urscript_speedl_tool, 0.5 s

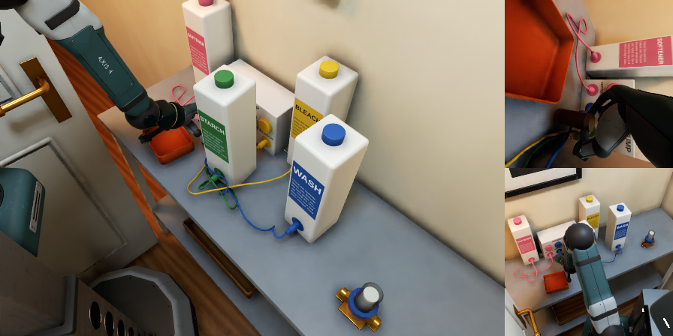R -115 694 643, 63 77 -10, 16 0 99, 19, tips 16 20 107, 18 63 108, 7 45 62. Base. Camera 760, -1 80 60, 100 1 0

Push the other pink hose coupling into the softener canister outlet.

speedl(in_tool([-0.055, -0.015, -0.101, 0.00, 0.00, 0.00]), a=5)
rq_move(148)
set_thumb([0.000, -0.018, 0.020])
set_index([-0.003, 0.036, 0.019])
set_middle([0.000, -0.003, 0.022])
set_base([0.000, 0.000, 0.000])
